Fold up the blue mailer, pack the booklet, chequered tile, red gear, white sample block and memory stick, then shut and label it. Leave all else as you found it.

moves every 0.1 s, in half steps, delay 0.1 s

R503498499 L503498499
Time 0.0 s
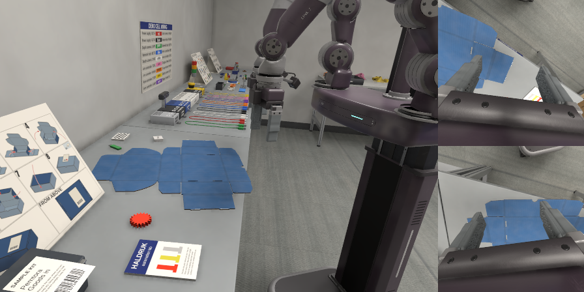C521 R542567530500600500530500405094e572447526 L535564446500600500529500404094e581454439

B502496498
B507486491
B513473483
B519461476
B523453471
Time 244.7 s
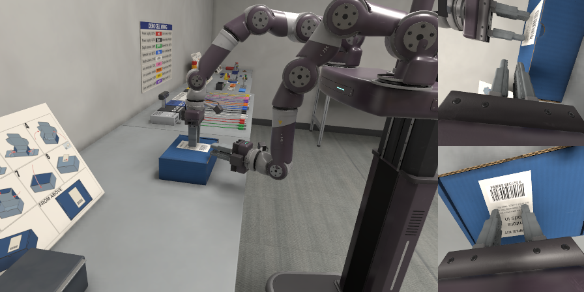C521 R484595503500600500484500401036e531488512 L501590479413500549500600500014e557521449

hold
hold
hold
R505462507500500500524 L491484478500500500540
R506426519 L481470457500500500540
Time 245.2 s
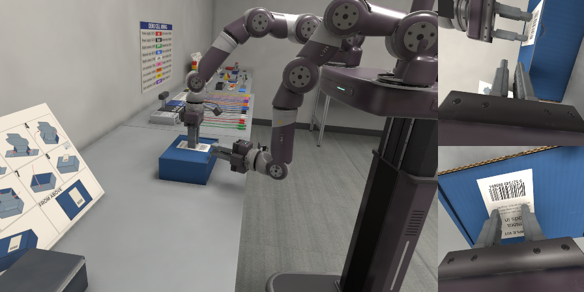C521 R483596504500600500484500401036e531490512 L500589479413500549500600500015e557521449

R510422547 L478464449500500500531
R517440575 L480466450
R518448591 L478466454
R518452596 L477466456
R518452596 L476466453
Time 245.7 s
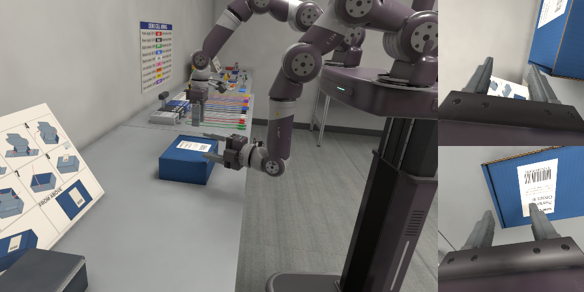C521 R486579521499600499484499401060e533472521 L494580466413500549500600500060e552513438

R518454587 L480468455
R512470553 L489478472
R506488519 L498492490
hold
hold
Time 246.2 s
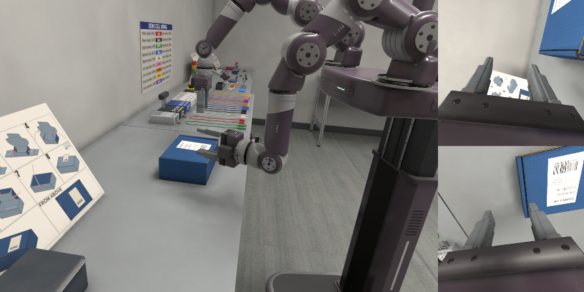C521 R489572536499600499484499401060e536464532 L490575458413500549500600500060e550507430

hold
hold
hold
L504498502
hold
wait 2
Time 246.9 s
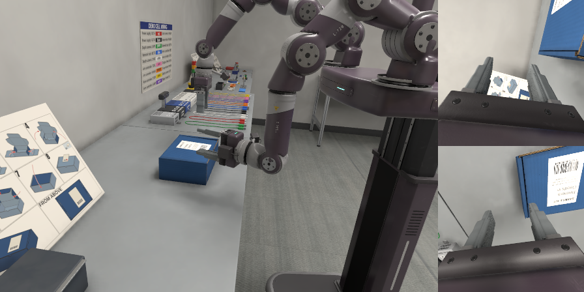C521 R488572536500600500484500401060e536464532 L490575459413500549500600500060e550507430

hold
hold
hold
hold
hold
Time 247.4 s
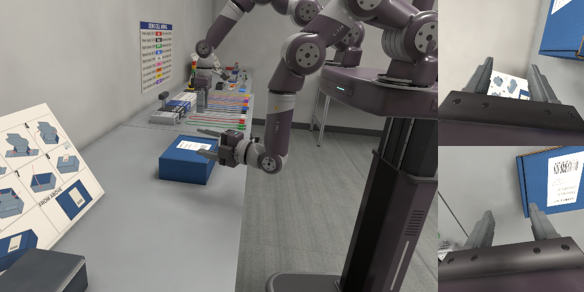C521 R488572536500600500484500401060e536464532 L490575459413500549500600500060e550507430

hold
hold
hold
hold
hold
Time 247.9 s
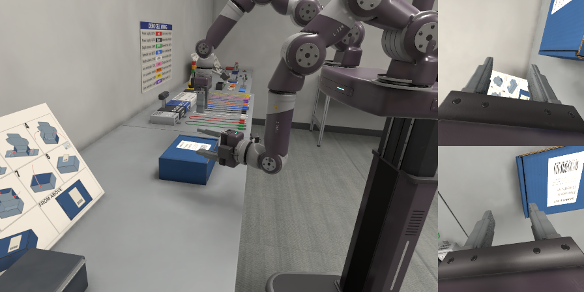C521 R488572536500600500484500401060e536464532 L490575459413500549500600500060e550507430

done
